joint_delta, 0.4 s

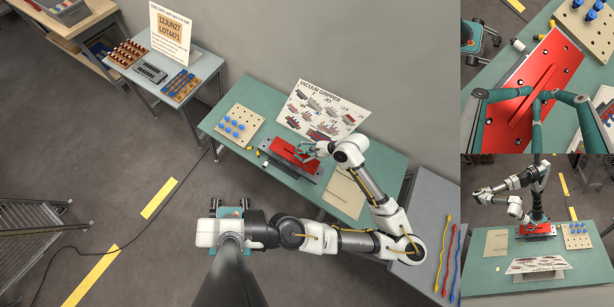R joints 101 100 -81 132 111 -77 56, 421 -371 147, 23 39 -89, 91 -41 6, 6, tips 0 -14 197, -1 5 197, -8 4 196. Torso joints 296. Base. Camera 101 -11 955, 36 1 -93, 1 -100 -1

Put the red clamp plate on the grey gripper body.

R482505484505483527490521t500523490i475480483m525486487 B500500500
